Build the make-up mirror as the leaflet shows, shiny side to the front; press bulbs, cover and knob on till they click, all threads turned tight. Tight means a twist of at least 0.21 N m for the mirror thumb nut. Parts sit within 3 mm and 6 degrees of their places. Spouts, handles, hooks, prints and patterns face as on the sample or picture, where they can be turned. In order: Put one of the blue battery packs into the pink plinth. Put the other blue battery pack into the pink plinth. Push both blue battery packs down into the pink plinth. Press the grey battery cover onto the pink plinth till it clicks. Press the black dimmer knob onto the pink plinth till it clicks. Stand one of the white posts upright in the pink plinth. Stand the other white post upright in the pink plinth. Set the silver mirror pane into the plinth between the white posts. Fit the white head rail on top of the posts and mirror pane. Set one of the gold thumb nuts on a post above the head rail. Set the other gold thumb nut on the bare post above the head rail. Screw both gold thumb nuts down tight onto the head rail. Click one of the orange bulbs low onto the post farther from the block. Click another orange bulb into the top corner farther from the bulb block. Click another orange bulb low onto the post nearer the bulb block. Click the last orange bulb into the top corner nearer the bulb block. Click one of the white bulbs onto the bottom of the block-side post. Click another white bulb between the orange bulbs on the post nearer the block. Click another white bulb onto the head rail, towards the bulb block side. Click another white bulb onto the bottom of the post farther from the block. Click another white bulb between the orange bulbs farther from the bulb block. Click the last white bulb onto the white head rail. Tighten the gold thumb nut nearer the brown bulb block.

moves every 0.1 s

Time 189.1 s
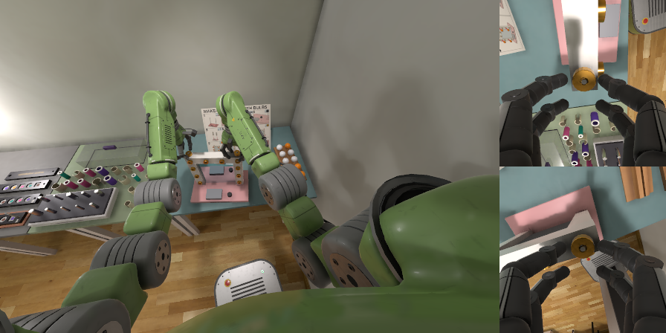C555 R486647368500600500599500483036t518474647i518526647m482526647r482474647e522596299 L427647371500600501505501400036t519526647i518474646m482474646r482525647e439609298

R510500499500440500500t501509500i500491500m500491500r500509500 L504500490500441500500t500491500i500509500m500508500r500491500
R509499501500445500500t500507500i500494500m500494500r500506500e502499503 L505498491500446500500t500488500i500512500m500511500r500489500
R506500500500467499500t500507498i500489497m500489497r500511497e501502503 L503500493500467500500t500497499i500505499m500504499r500495499e501504499
R502499500500489500500t500515494i500478491m500478491r500522491 L501498498500489500500t500491496i500513495m500513495r500487495
Rt500524488i500467483m500468483r500532483 L500499499t500482490i500525487m500523488r500477487
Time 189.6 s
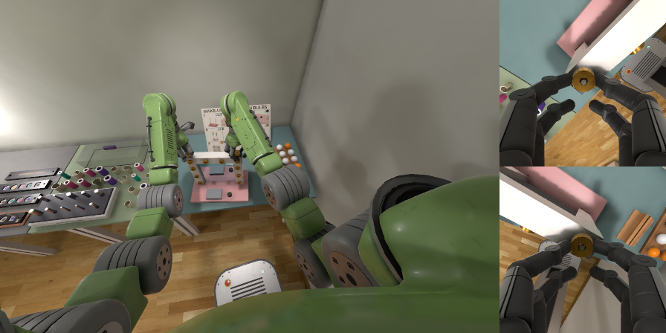C555 R489647368500600500584500554022t519481646i518519646m482513644r482488644e524596299 L428648368500600500570500429023t519520647i518481646m482484645r482515645e440612296

Rt500524488i500467482 L500499499500500500500t500475488i500531484m500529485r500471484
Rt500526488i500466482m500480489r500520488 Lm500520489r500480489
Lt500475488i500531484m500519490r500481490
hold
Rr500520489
hold
R501498500
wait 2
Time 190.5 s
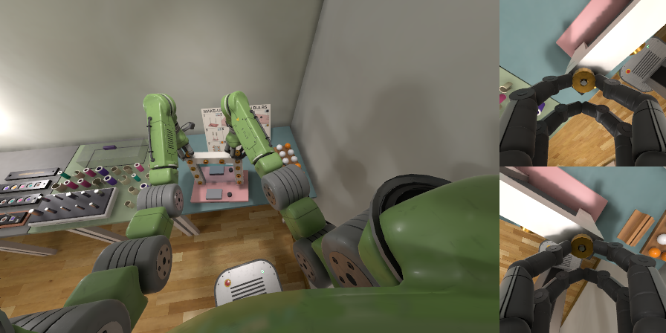C555 R489647368500600499584500554020t519482646i518518646m482505641r482495641e524596300 L428648368500600500570500429020t519519646i518483645m482494641r482505641e440612296

R497498499501525500500 L498497502500525500500
R493498498501549500500 L497497505500550500500
R491498498500559500500 L497497507501559500500
R491498500500561500500 L499497508501560500500
R492498502501561500500 L501497508501560500500
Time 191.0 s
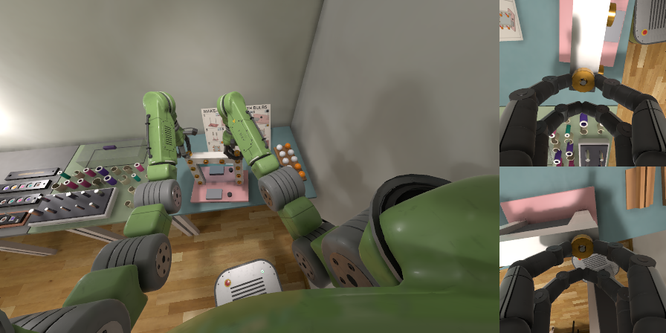C555 R486647368500600499598500478019t518482646i518518646m482505641r482495641e522601301 L427648371500600500498500400019t519518646i518483645m482494641r482505641e439608298

R493498504501562500500 L503497508500561500500
R494498506500562500500 L505497507500560500500
R496498507500561500500 L507497505500560500500
R498498508501561500500 L508497503501560500500
R500498509501561500500 L509497502500560500500
